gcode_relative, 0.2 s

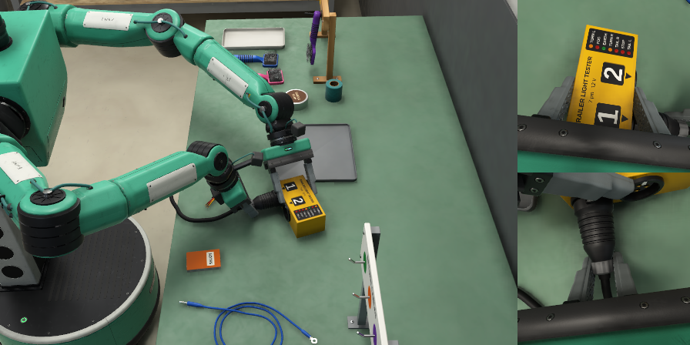R 639 -291 19, 42 12 -90, 28 -96 0, 23. L 750 -285 52, 20 -67 -71, -96 -29 0, 70. Camera 654 -1265 1075, 1 72 -70, 100 -4 -3

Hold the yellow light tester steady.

T1 G91 G1 X0.0 Y0.1 Z0.0 A0.0 B0.0 C0.0 S0.0
T2 G91 G1 X-0.1 Y0.4 Z0.6 A0.0 B0.1 C-0.1 S59.9
